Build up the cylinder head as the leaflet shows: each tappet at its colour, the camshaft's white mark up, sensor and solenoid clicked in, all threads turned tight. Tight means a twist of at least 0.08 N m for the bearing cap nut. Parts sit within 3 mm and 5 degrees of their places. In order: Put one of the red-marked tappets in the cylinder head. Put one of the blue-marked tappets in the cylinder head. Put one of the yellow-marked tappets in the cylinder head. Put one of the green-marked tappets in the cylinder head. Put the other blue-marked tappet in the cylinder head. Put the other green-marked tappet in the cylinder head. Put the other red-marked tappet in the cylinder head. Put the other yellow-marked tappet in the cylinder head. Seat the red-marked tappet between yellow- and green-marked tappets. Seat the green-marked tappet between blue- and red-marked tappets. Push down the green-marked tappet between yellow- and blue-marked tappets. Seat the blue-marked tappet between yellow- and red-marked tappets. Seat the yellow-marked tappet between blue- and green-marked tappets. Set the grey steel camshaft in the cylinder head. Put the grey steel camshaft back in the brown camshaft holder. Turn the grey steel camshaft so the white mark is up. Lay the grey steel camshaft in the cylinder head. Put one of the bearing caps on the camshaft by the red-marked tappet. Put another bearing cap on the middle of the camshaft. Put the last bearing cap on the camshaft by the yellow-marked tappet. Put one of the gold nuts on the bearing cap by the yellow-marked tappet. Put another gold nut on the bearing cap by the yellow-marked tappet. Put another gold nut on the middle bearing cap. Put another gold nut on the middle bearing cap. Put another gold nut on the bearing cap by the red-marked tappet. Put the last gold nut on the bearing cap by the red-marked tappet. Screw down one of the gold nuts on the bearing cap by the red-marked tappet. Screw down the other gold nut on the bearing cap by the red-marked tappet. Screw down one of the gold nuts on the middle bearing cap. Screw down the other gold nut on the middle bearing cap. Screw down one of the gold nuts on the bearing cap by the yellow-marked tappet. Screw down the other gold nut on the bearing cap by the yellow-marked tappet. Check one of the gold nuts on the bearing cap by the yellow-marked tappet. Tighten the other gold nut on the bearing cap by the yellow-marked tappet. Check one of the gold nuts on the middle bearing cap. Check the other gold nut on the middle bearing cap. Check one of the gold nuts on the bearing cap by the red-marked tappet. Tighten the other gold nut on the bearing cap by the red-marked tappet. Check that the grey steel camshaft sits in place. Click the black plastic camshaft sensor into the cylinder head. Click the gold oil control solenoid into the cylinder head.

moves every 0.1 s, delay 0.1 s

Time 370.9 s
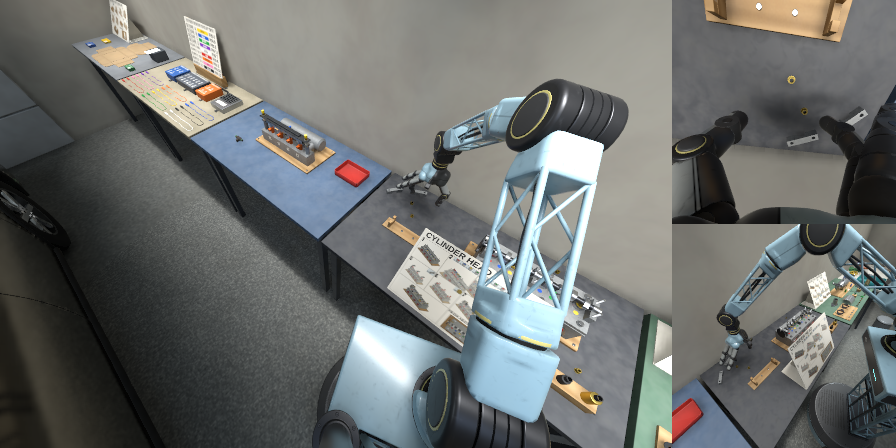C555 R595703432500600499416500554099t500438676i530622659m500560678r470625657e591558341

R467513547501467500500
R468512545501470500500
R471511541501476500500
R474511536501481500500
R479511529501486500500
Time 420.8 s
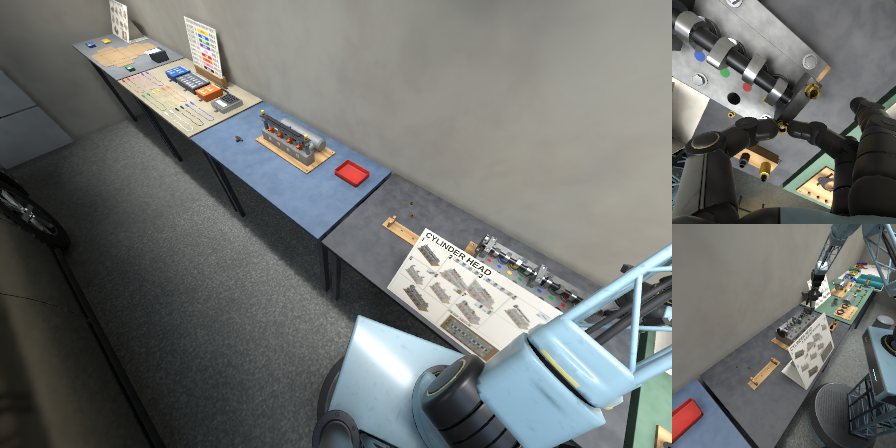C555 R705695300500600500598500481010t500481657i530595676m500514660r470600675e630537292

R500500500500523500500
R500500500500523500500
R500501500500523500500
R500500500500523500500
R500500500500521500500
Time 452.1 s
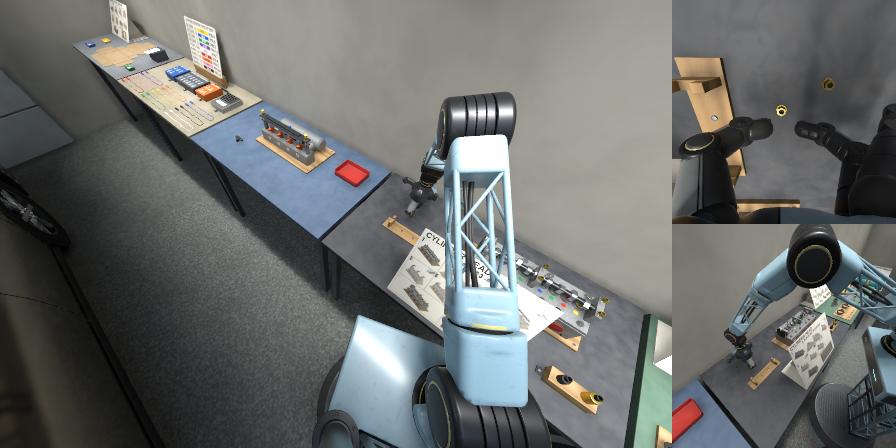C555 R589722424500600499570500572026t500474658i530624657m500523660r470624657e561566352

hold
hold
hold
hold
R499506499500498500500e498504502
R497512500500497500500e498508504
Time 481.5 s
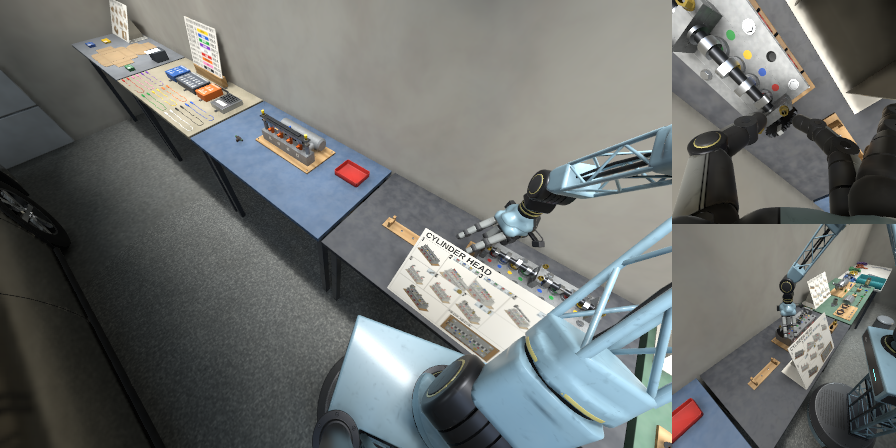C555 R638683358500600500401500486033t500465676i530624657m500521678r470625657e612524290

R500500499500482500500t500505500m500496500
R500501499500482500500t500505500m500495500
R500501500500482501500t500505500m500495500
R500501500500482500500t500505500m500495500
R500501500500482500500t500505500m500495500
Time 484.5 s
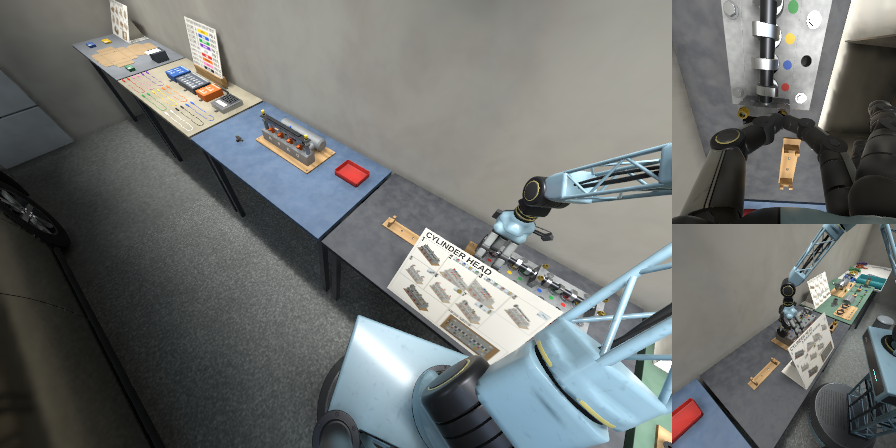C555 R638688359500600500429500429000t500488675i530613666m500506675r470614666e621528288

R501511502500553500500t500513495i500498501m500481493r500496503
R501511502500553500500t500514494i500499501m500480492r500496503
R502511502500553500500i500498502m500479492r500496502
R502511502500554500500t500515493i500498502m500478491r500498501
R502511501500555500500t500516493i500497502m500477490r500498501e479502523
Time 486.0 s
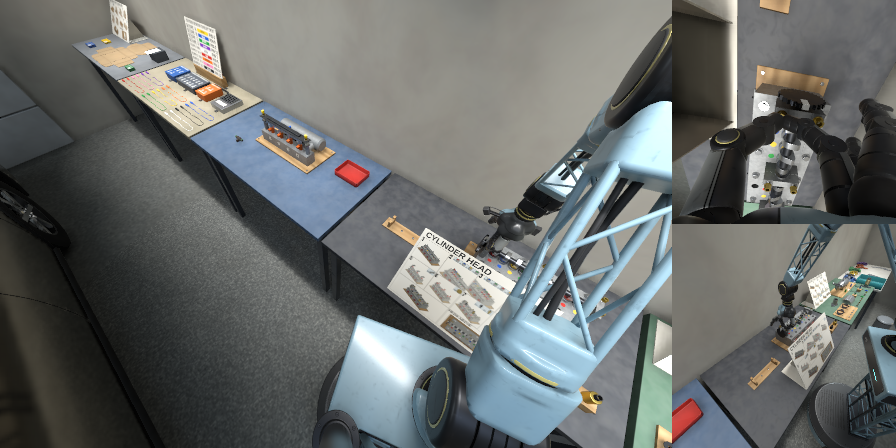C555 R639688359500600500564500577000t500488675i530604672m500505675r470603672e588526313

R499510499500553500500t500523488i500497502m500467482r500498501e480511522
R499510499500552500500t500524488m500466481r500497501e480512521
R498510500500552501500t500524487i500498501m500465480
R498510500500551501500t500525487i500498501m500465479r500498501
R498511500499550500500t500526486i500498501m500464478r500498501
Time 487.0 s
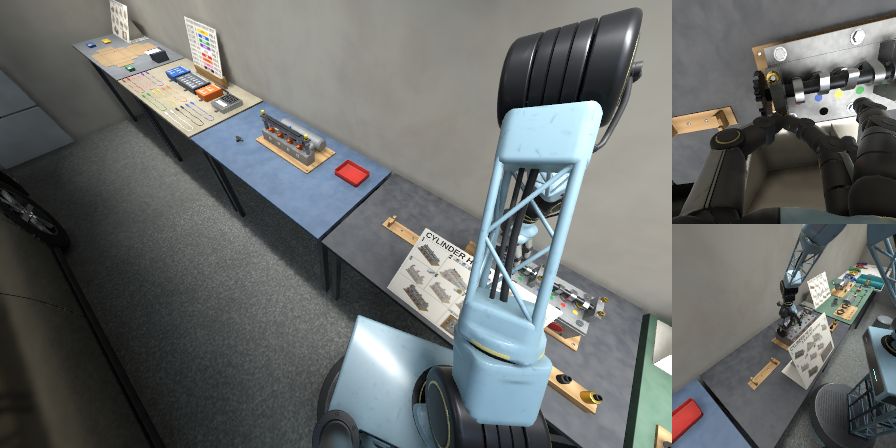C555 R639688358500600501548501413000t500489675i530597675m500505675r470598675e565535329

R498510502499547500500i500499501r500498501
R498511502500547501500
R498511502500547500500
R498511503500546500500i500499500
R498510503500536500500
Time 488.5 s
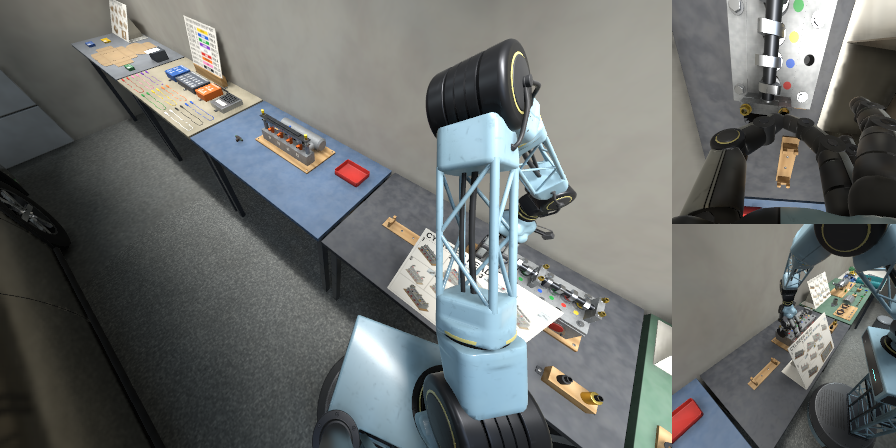C555 R638687358500600500445500417000t500489675i530594676m500505676r470595676e550545338

R501500500500454500500
R500500501500454500500
R500500500501453500500
R501500500501453500500t500525486i500496502m500464476r500496502
R501500500500452500500t500520489i500491503m500471483r500491503e518489487
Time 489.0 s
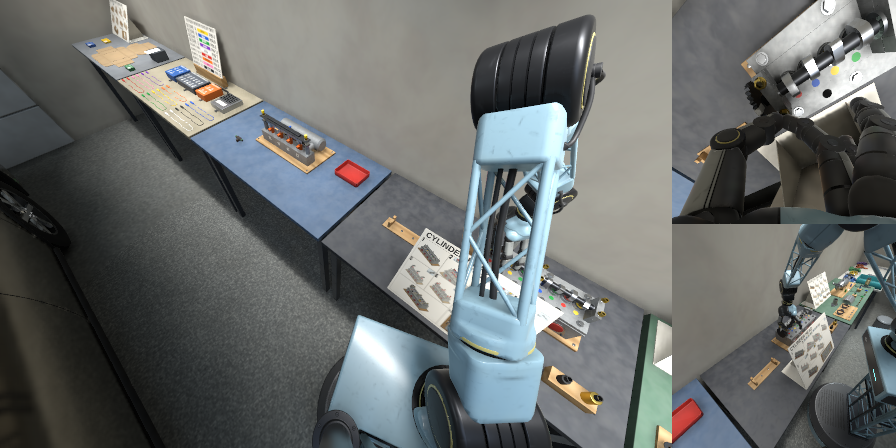C555 R639687358500600500528500404000t500489675i530594676m500505676r470595676e561536330

R500500500500451500500t500514493i500491503m500479489r500491503
R500501500500451500500t500508495i500491503m500488494r500491503
R501500500500451500500t500502498i500492503m500497499r500492503
R501500500500450500500t500500499i500504499m500501500r500503499
R500500501500449500500t500500499i500515494m500501500r500515495
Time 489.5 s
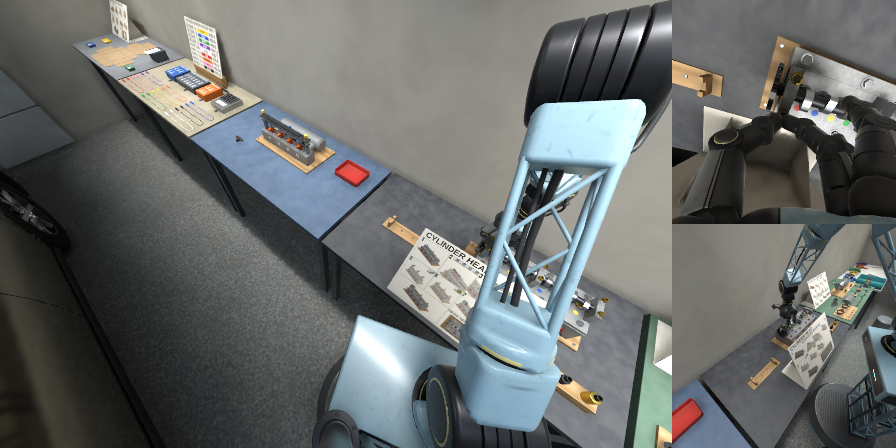C555 R639687358500600500594500465000t500486675i530583680m500505676r470583680e572530323

R500500500500449500500i500520492m500501500r500520492
R500500500501449500500i500517492r500517492
R500500500500448500500t500509496i500513493m500488494r500513493
R500500500500448500500t500497501i500524484m500503502r500524483
R500500501500449500500t500498501e518496487
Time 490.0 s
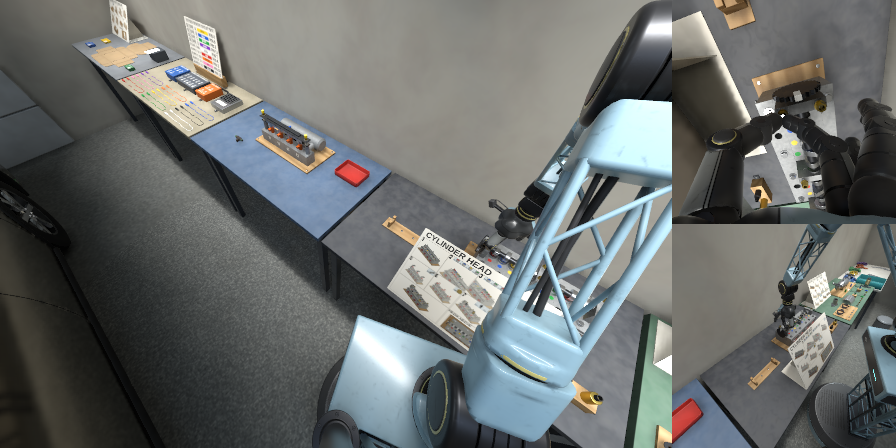C555 R639687359500600500581500558000t500486674i530605671m500506676r470605671e583526314

R500500500500449500500m500505502
R499500500500448500500m500502501r500505496
R500500499500448500500t500501500m500499500
R500501499500448500500t500502500
R499501500500449500500t500506497i500500499m500487494r500497503
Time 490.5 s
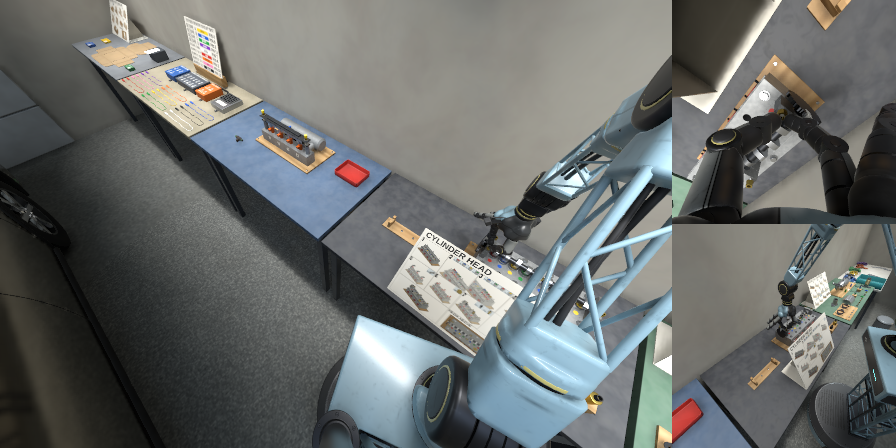C555 R638687359500600500496500600002t500484675i530623659m500510678r470625656e594524306

R499500500500449500500t500517491i500497503m500472483r500493506
R500500499500448500500t500523487i500494505m500464476r500493506
R500500499500448500500t500518491i500490508m500472483r500492506e518501488
R500500499500449500500t500511494m500480489r500492506
R500501500499449500500t500505497i500492506m500489494r500492506
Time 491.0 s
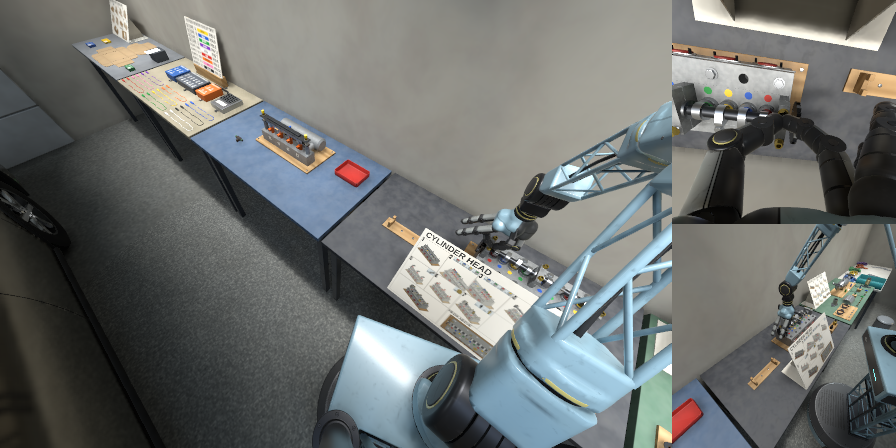C555 R638687359500600500414500551000t500488673i530616664m500505676r470618663e604524299

R500501499499449500500t500499500i500492506m500498499r500492505
R500501499500448500500t500496501i500494504m500503501r500492505
R500500499500448500500i500501499m500503501r500493504
R500500499500448501500i500505496
R501500500500449501500t500506497i500508494m500490495r500502499
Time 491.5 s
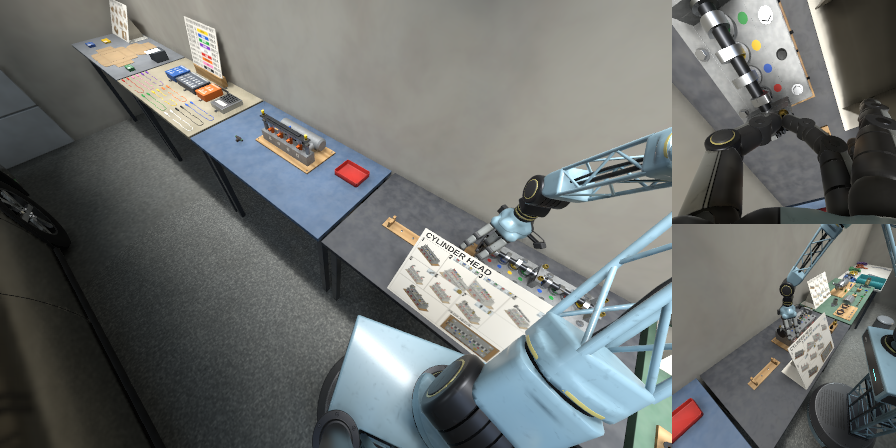C555 R638688358501600500410500457000t500484674i530606672m500507677r470606671e615526292

R501501500500452500500t500518492i500503498m500474485r500503498
R500501500500470500500t500526486i500496502m500464474r500499500
R499502500t500519490i500492505m500472482r500492505
R499504500t500512493i500492505m500480488r500492505e507504497
R500506499t500506497i500492505m500488494r500491504e509506497
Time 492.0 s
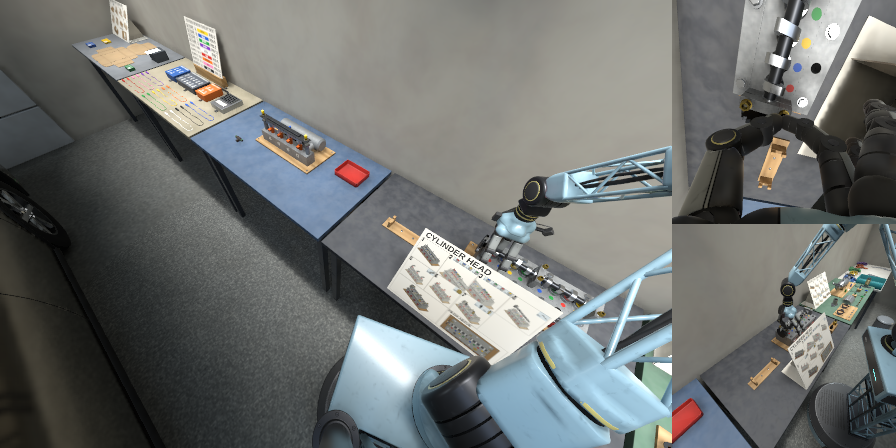C555 R638688358500600500456500410000t500487673i530607670m500504675r470603672e624529286

R501507499t500500499i500491504m500497499r500491504
R501509500500500500500t500495501i500491504m500506503r500492503
R501509500i500498501r500499500
Ri500505498m500507504r500508496
Ri500509495r500513493
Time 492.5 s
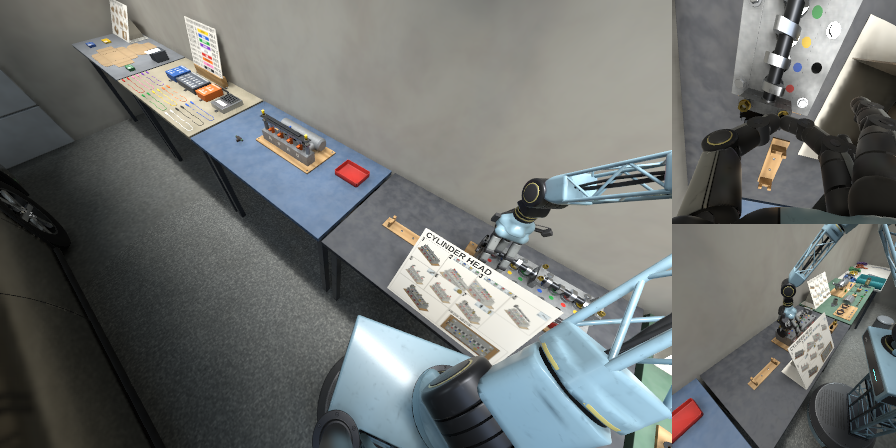C555 R638689359500600500456500410000t500482673i530596676m500504672r470591678e627531286

Rt500509496i500510494m500493498r500514493
Rt500520490i500506496m500478488r500508496
Rt500525487i500499501m500471482r500499501
R501506501500504500500t500520491i500492505m500477488r500492504
R500505501500521500500t500517493i500493504m500481492r500494503
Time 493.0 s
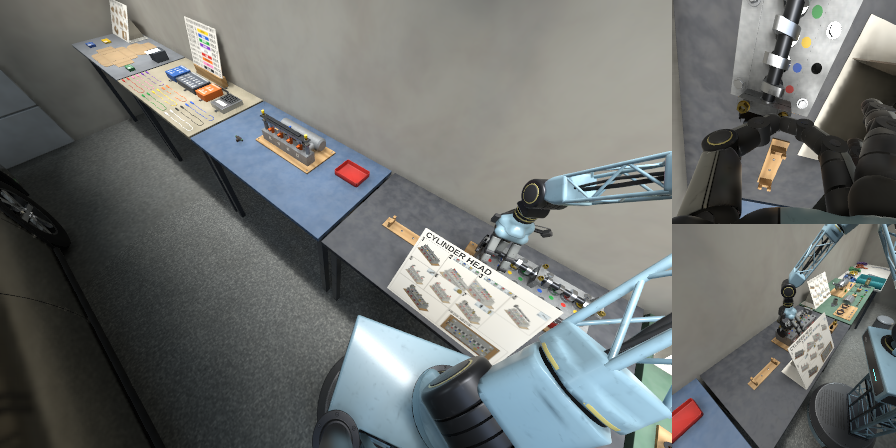C555 R638689358500600500456500410000t500485672i530606671m500502670r470606671e627531286

R500505501500540500500t500514495i500498501m500485495
R500506501500550500500t500511497i500503498m500489498r500503499
R500506500500553500500t500508499i500506496m500493501r500506497
R500506501500553501500t500505500i500508495m500499503r500508496
R500507501500553501500i500508495r500508495
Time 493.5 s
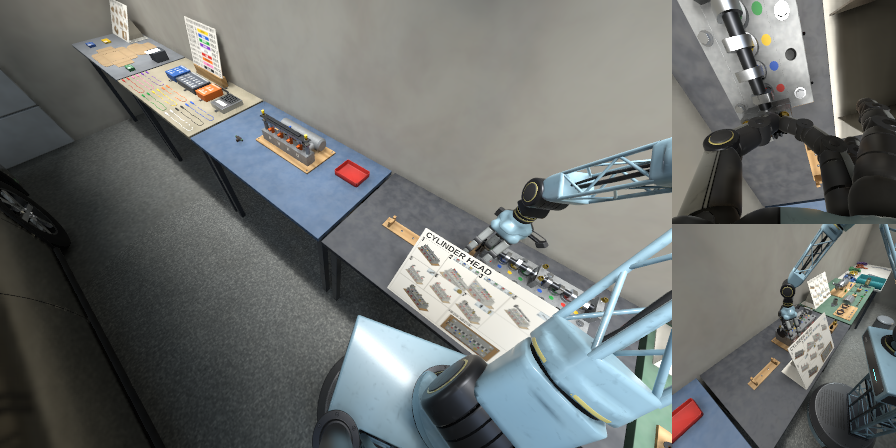C555 R638689359500600501409501459000t500484674i530603672m500501671r470603672e618528291

R500507501500554500500t500508498i500507496m500498502r500506496
R500507501500555500500i500505497m500496501r500504497
R500507501500555501500t500510497m500495500
R501507501500555501500t500511497m500495500
R501507501500556500500t500510497m500496501
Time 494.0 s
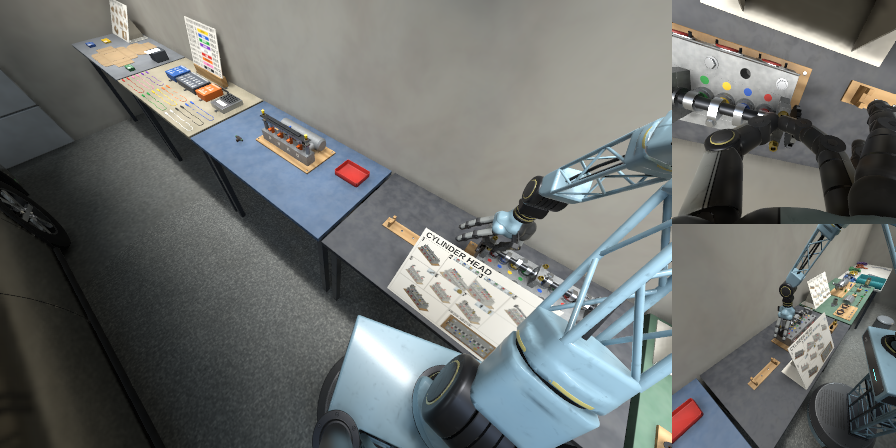C555 R638689359500600500417500556000t500483675i530612667m500500672r470612667e607525299

R500507501500556500500t500511497m500494500
R501507501500556500500t500507498m500500503e479504521
R501507501500556500500t500507498i500502498m500501503r500502498e478505521
R501508501500555500500i500503498r500503498e480505520
R500508500500555500500t500507498i500503498r500504497e481506520
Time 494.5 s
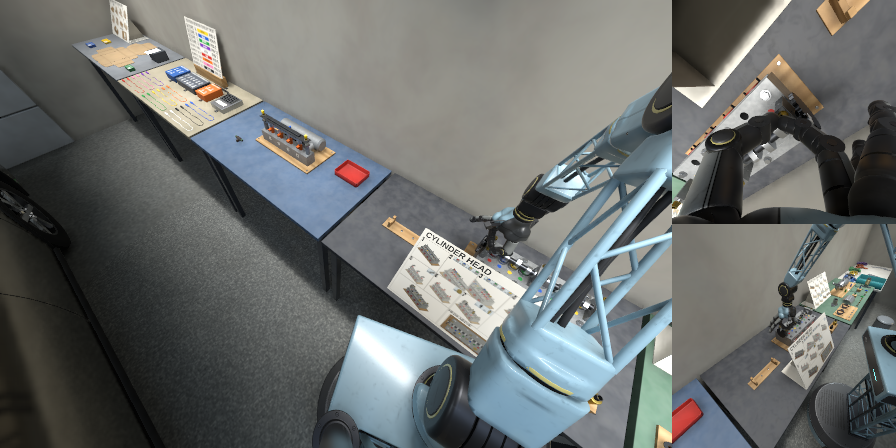C555 R639689359500600500506500600000t500482676i530613666m500500673r470613666e596525308

R500508500500556500500i500503498e480506520
R500508500500555500500e480507519
R500508500500553500500e480508519
R500508501500553500500
R500508501500553500500
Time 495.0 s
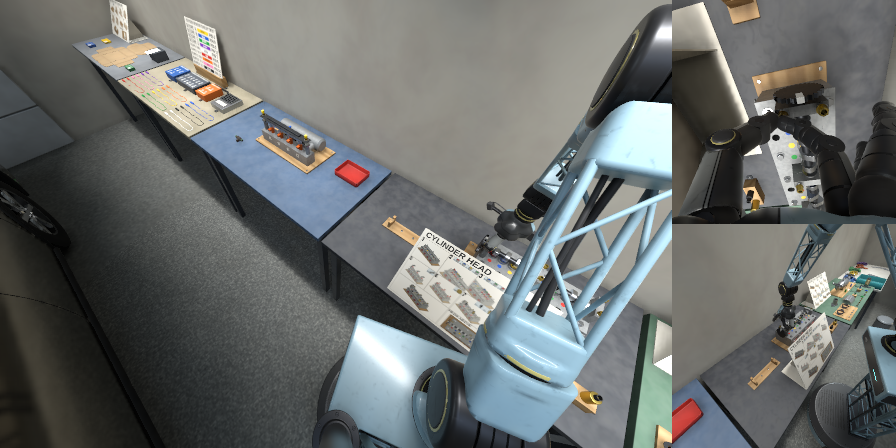C555 R639689359499600500588501547000t500482676i530617664m500500673r470616663e584527316

R499508501500553499500
R499508501500552499500
R499508501500551500500
R500508501500550500500
R500508501499550500500
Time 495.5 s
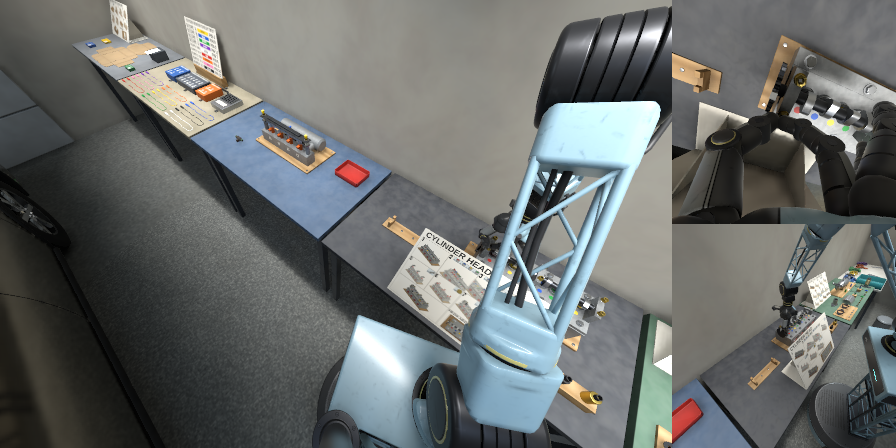C555 R639689358500600501588501453000t500482676i530617663m500500673r470617663e573531324

R499508502499550500500
R499508502500550500500e477518521
R500508501500549500500
R500508502499547500500
R500508502499547500500
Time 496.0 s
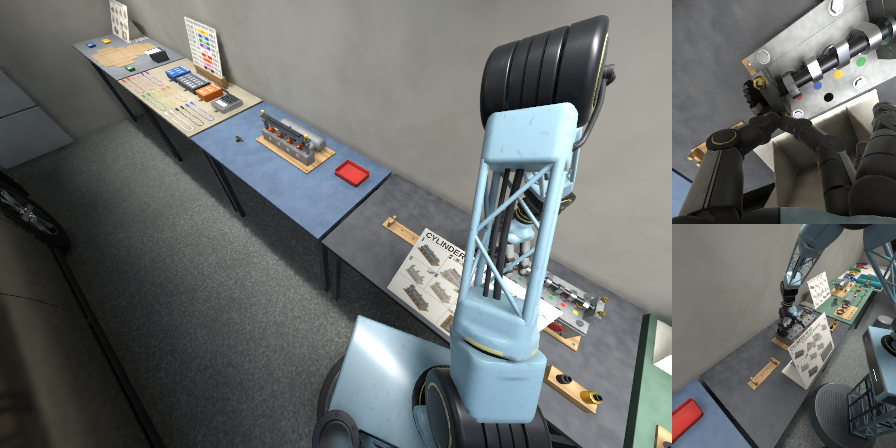C555 R639689358499600501516501401000t500483676i530617663m500501673r470617663e562537332

R499508502499547500500
R499508501499547500500
R500508501499538500500
R500508501500519500500
R500508501500505500500
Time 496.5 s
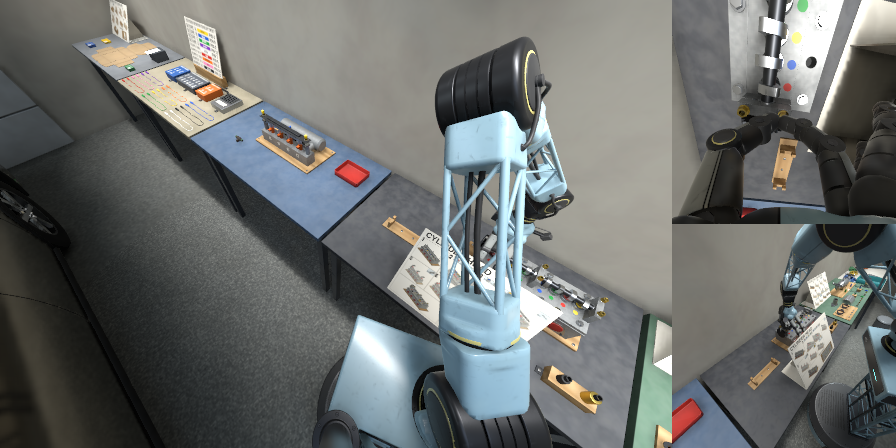C555 R639689358500600500439500421000t500483676i530617663m500501673r470617663e552545339

hold
hold
R500500501
R500494501500498500500
R500494500500482500500m500499501e503492494
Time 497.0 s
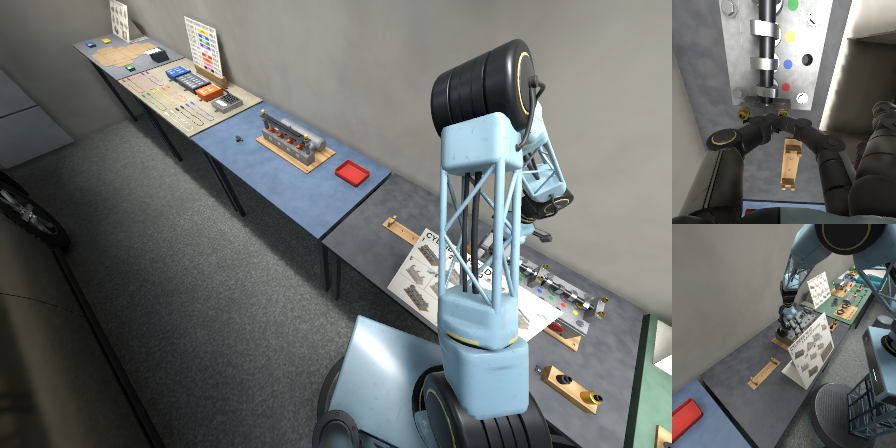C555 R638689358500600500435500424000t500483676i530617663m500501674r470617663e551545339

R501496500500464500500t500507497m500496499e512488490
R501499500500455500500t500508497i500499501m500495498r500499501e518485487
R501500500500454500500t500509497i500498501m500494498r500498501
R500500499500454500500t500509496i500497502m500493497r500498502
R501500500500454500500t500510496m500491497r500498502
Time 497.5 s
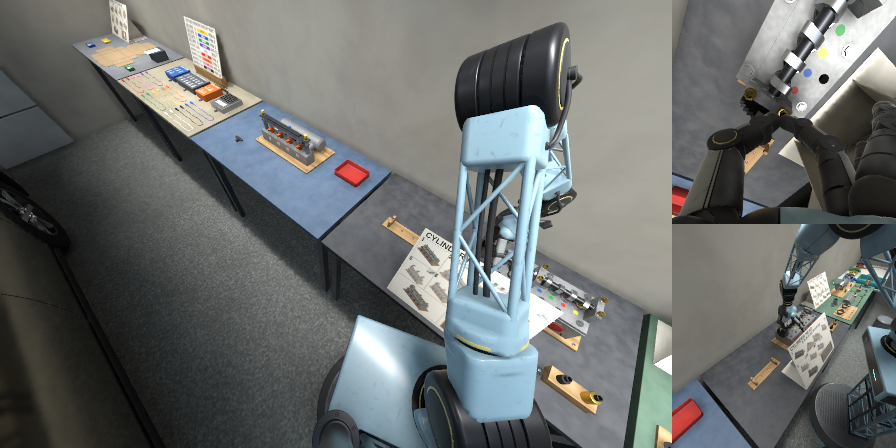C555 R638687358500600500493500400000t500484676i530616664m500503675r470616664e557539333

R501500501500453500500t500508497i500493505m500494498r500492505
R500500500500452500500t500503499i500492505m500501501r500492505
R500499500501451500500
R501500500501451500500t500503498i500498501r500499501
R501500500500468500500i500502499r500501500
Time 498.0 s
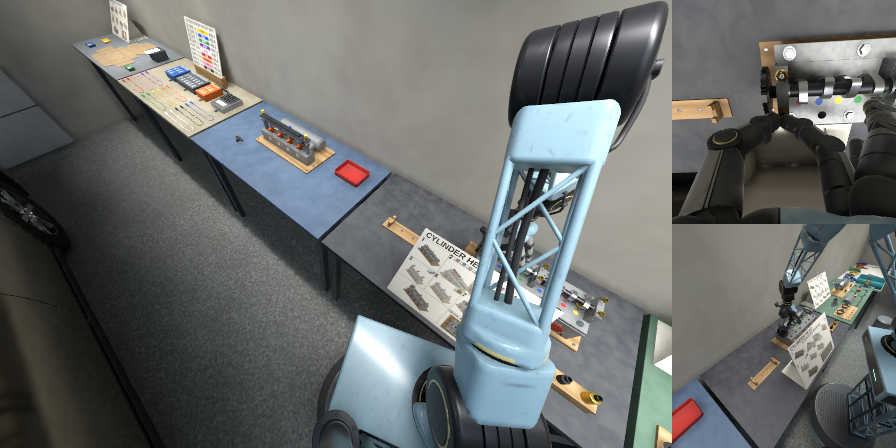C555 R639687358500600500574500433000t500484677i530607670m500504676r470608669e569531325

R500500500500489500500r500502499
Ri500502499
Ri500501499r500501499
R500500500500500500500
R500500500500495500500
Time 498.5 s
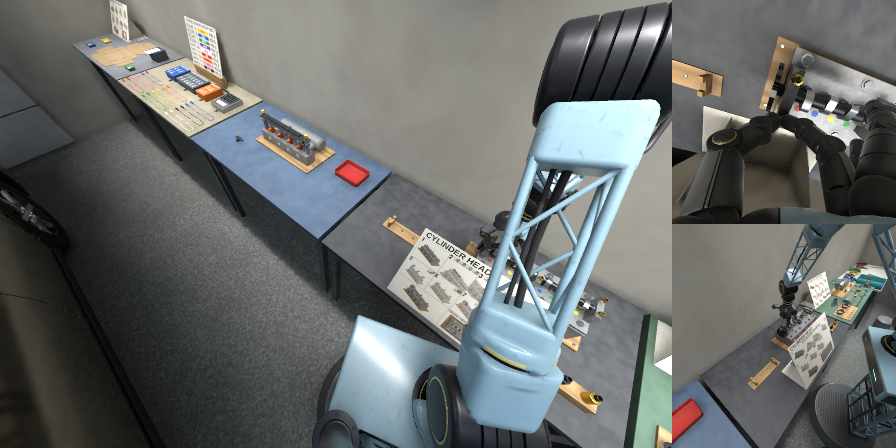C555 R639687358500600500590500457000t500484676i530609668m500505677r470609669e573530322

R500500500500489500500i500501500
R501500500500485500500i500501500
R501500500500483500500
R499500500500483500500
R500500500500483500500
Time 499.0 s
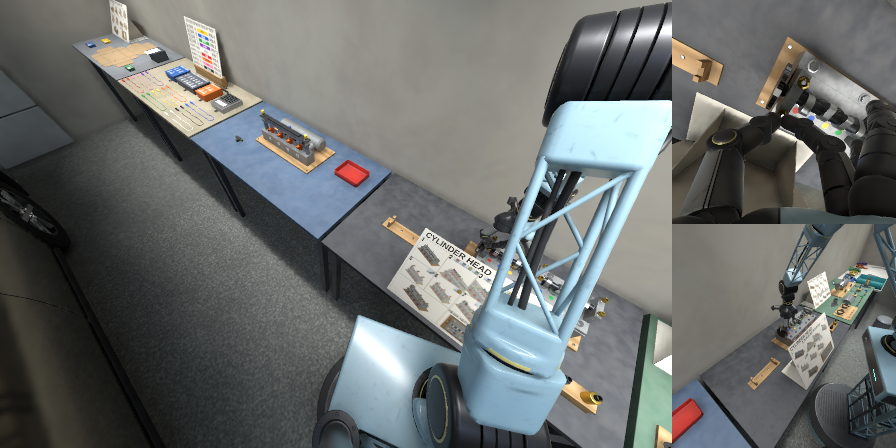C555 R639687358500600500597500477000t500484676i530611668m500505677r470610668e575529320

R500500500500483500500
R500500500500483500500
R500500500500483500500
R500500500500484500500
R500500500500483500500
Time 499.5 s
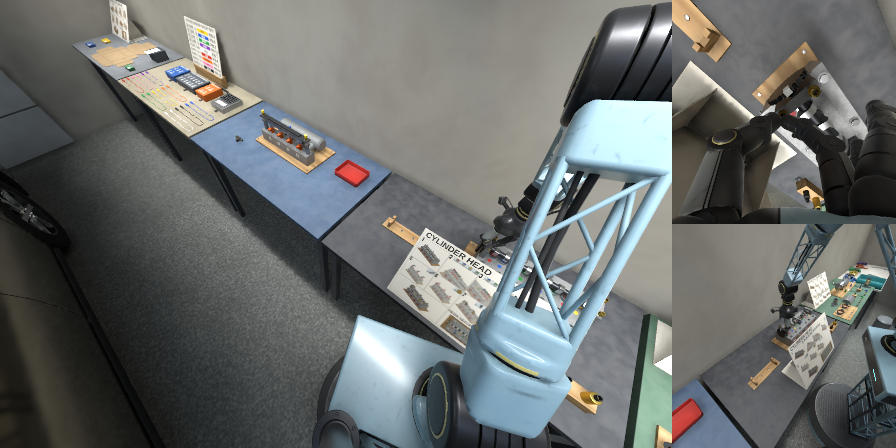C555 R639687359500600500600500509000t500484676i530611668m500505677r470610668e579527317

R500500500500483500500
R500500500500474500500
R501500500500460500500
R500500500500451500500
R500499500500449500500
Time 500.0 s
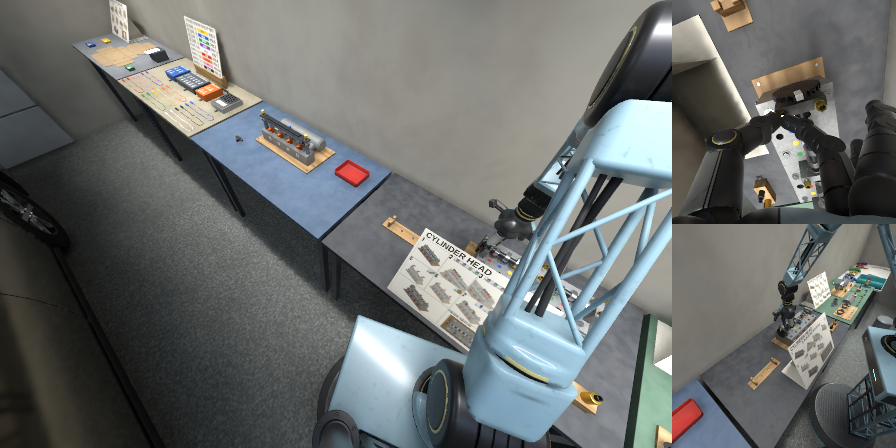C555 R639688359500600500584500555000t500484676i530611668m500505677r470610668e585526313

R500500500500448500500
R500500500500448500500
R500500500500448500500
R499500500500448500500
R499500500500449500500
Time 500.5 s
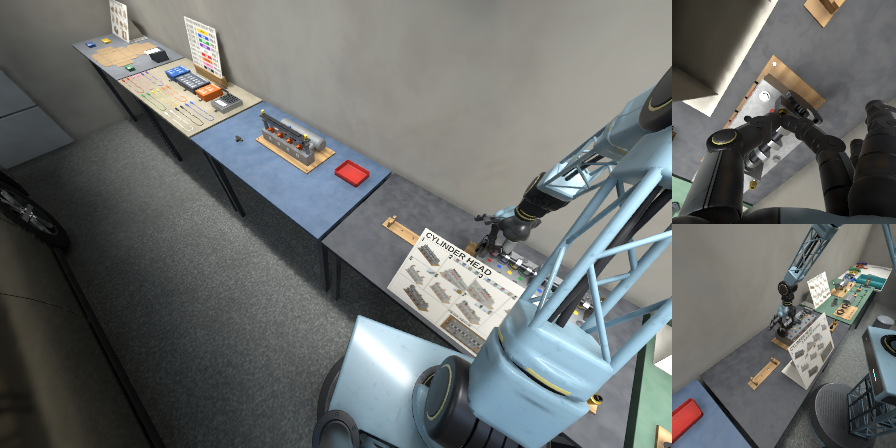C555 R638688359500600500500500600000t500484676i530611668m500505677r470610668e596524306

R500500499500449500500t500503499e517500488
R500500499500448500500
R499501499500448500500
R500501499500449500500
R500500499500449500500
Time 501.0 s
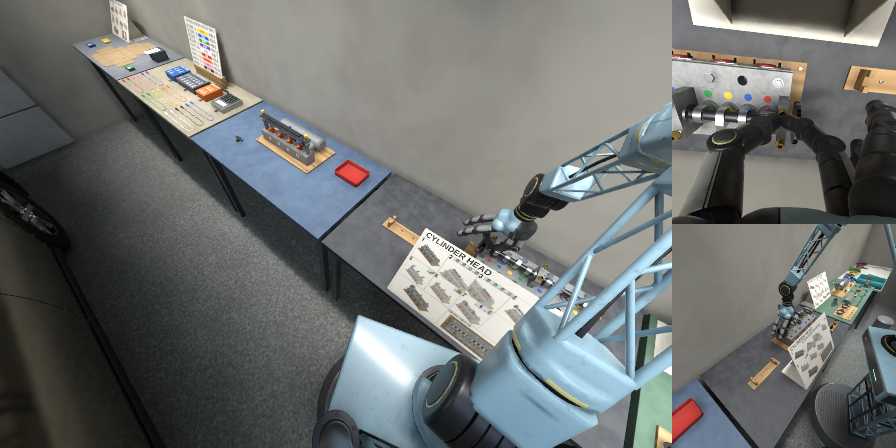C555 R638688359500600500416500555000t500484676i530611668m500505677r470610668e606524298

R500500500500448500500
R500501499500448500500
R501501499500449500500
R500500499500449500500
R500500500500449500500
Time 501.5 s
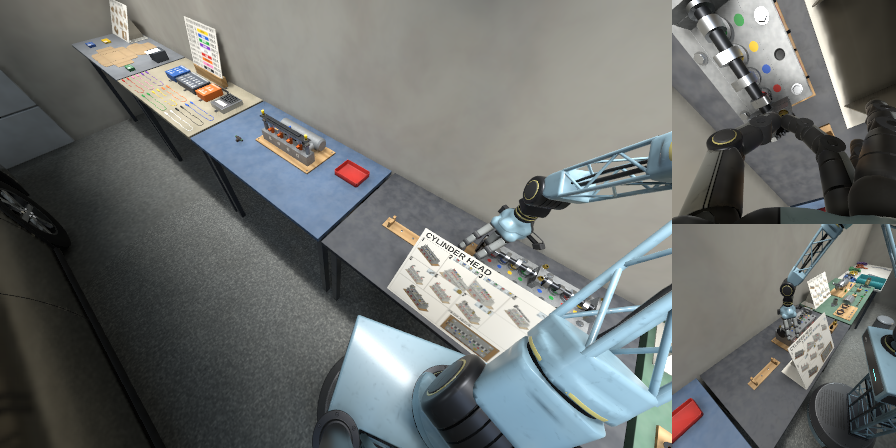C555 R638688358500600500408500461000t500484676i530611668m500505677r470610668e617527290

R500501500499451500500
R501501500500466500500
R500501500500486500500
R499503500
R500505500
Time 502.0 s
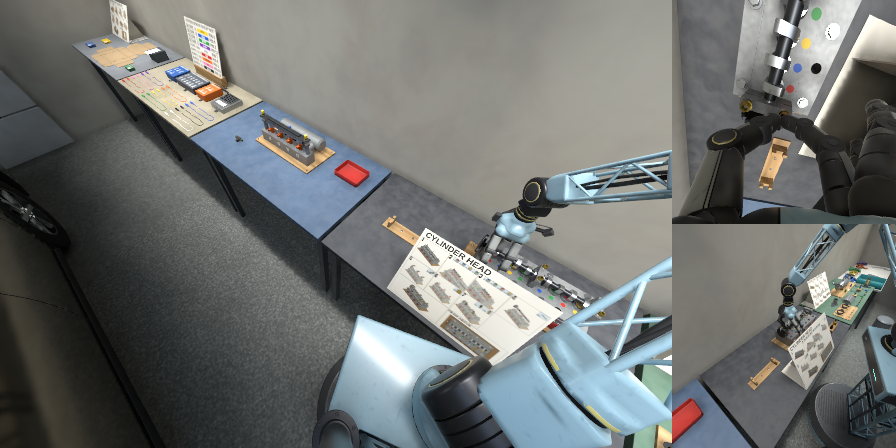C555 R638688358500600500455500410000t500484676i530611668m500505677r470610668e626530285

R500508500e500503505
R500510500e501504506
R501510501e502505505
R501510501500500501500t500505498i500502499m500497500r500502498e503505505
Ri500504497m500497501r500504497e502504505
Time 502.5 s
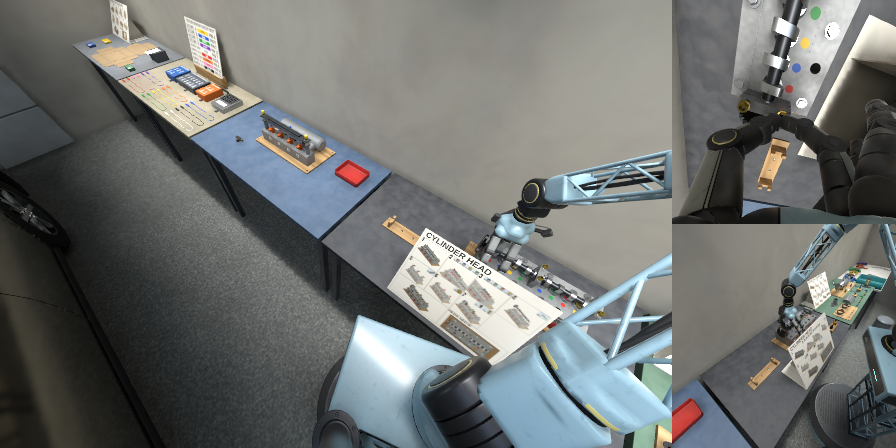C555 R639689358500600500455500411000t500484676i530611668m500504674r470610668e626530286

Ri500504497r500505497
R501509501500501500500t500506498i500503497m500496501r500504497
R500509501500516500500m500495500r500502499
R500509502500538500500t500507498i500501500m500494500
R500509502500550500500t500508497m500493499r500499501
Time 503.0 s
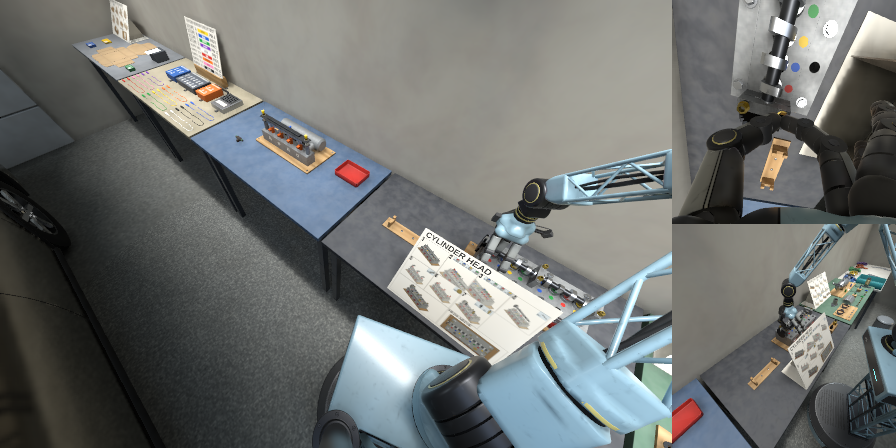C555 R638689358500600500448500415000t500485675i530615665m500503674r470615664e625530287

R501509502500553500500t500509497i500498501m500491499
R501509502500554500500i500501499m500490498r500498501
R501509502500554500500t500510496i500501499r500498501
R501509502500553500500i500498501r500498501
R501509502500554500500t500506498i500497502m500496501
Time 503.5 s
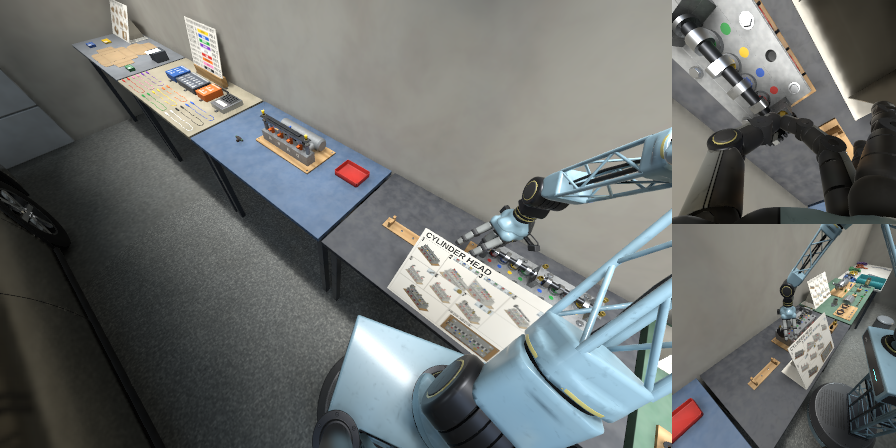C555 R638689359500600500400500494000t500485676i530616664m500503674r470613666e614526294

R501509501500555500500t500505498i500499500m500498501r500502499
R501509501500556500500i500502499r500503498
R501509501500556500500t500506498i500503498r500503498
R502508501500556500500
R502508501500556500500r500502499
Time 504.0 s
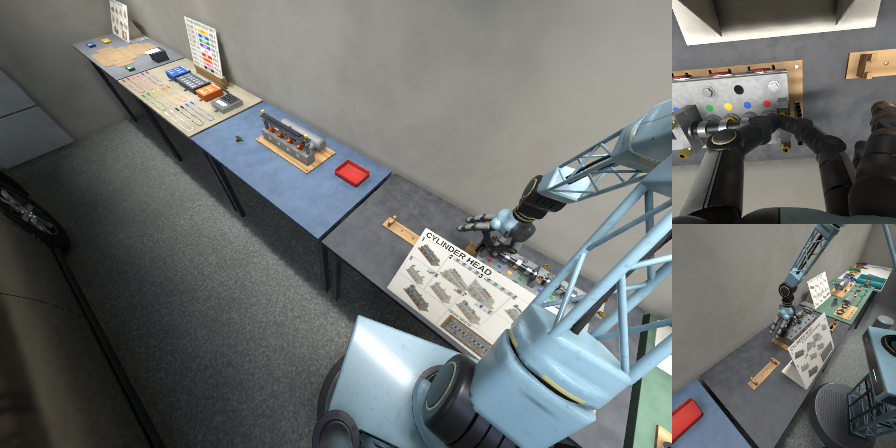C555 R638689359500600500443500582000t500484676i530616664m500502673r470615665e603525303

R502508500500556500500i500501499e479505521
R501508500500555500500
R501508500500555500500r500501499
R501508500500556500500r500502498
R501508500500555500500r500501499
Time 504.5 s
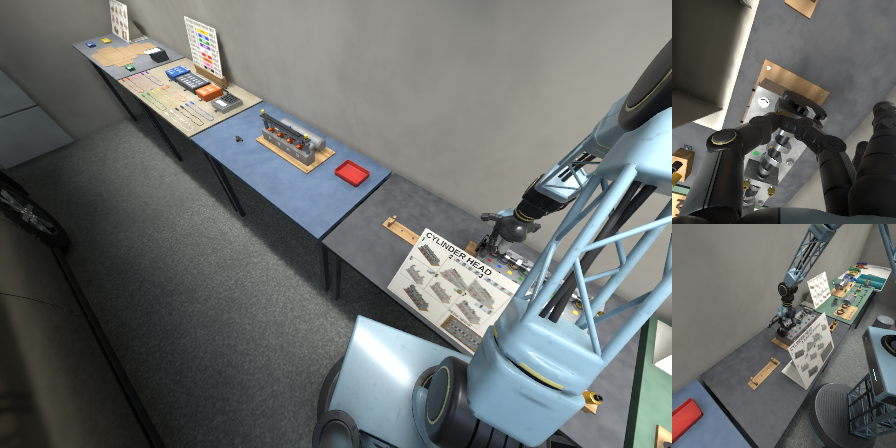C555 R639689359500600500542500591000t500484676i530617663m500502673r470617663e591526311

R500508499500554500500r500499500
R500508499500553500500
R500508500499553500500
R500508500499553500500e477513522
R499508500500552500500e477513521
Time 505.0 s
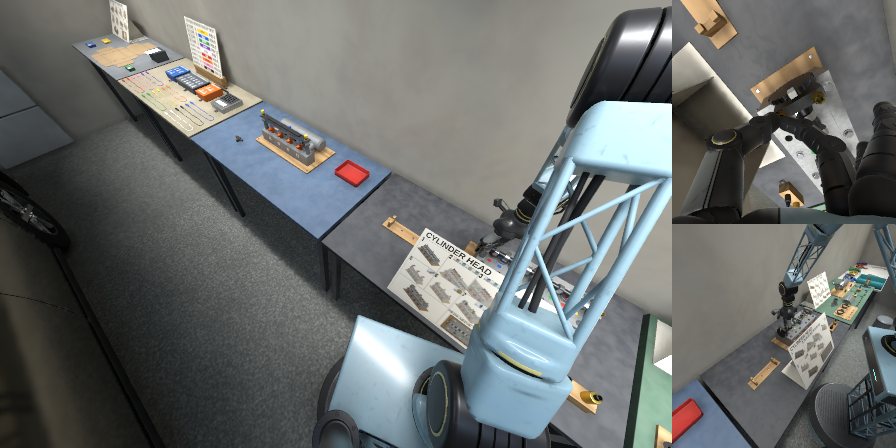C555 R639689359499600500599501513000t500484676i530617663m500502673r470617663e580529319

R499508500500551500500
R499508500500551500500
R499508501499551500500
R499508501499550500500
R499509501499549500500
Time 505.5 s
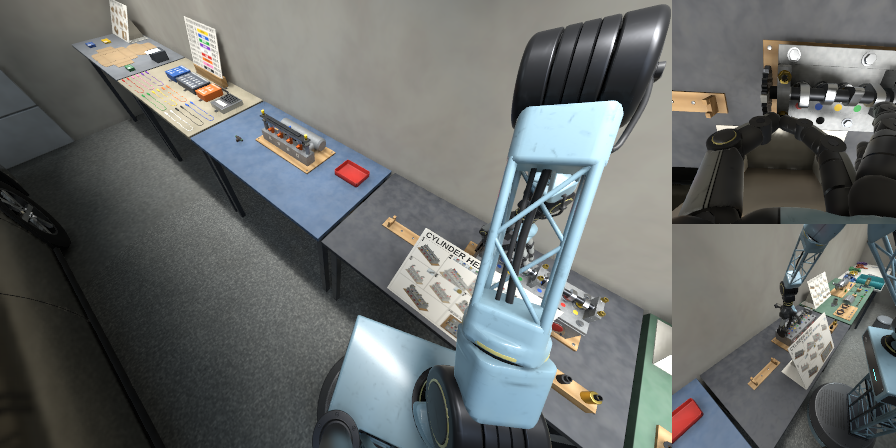C555 R639689358500600500568501427000t500484676i530617663m500502673r470617663e568534328

R499508501500549500500
R499508501500548500500
R499508501500547500500e479521520
R499509501499546500500e479522520
R499508502499546500500e482522518
